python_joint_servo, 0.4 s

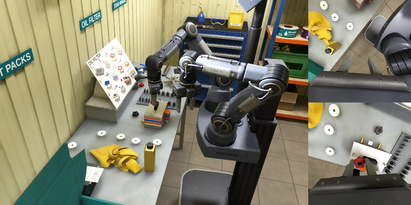R joints -19 44 32 86 -37 75 -137, 424 51 162, 0 -1 -100, 32 -95 1, 34. L joints -22 -21 -7 114 -22 92 -45, 252 271 281, 1 0 -100, -87 -49 -1, 52. Torso joints 511. Base. Camera 244 1238 918, 12 -83 -54, -99 -16 2
right.servo_j([-0.330, 0.765, 0.554, 1.500, -0.640, 1.314, -2.385])
right.gripper.move(0.034)
left.servo_j([-0.382, -0.364, -0.128, 1.988, -0.390, 1.603, -0.786])
left.gripper.move(0.052)
torso.move(0.511)
base.move(0.000, 0.000, 0.000)

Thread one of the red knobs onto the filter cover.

right.servo_j([-0.359, 0.843, 0.565, 1.481, -0.679, 1.276, -2.446])
right.gripper.move(0.000)
left.servo_j([-0.382, -0.365, -0.128, 1.989, -0.390, 1.603, -0.786])
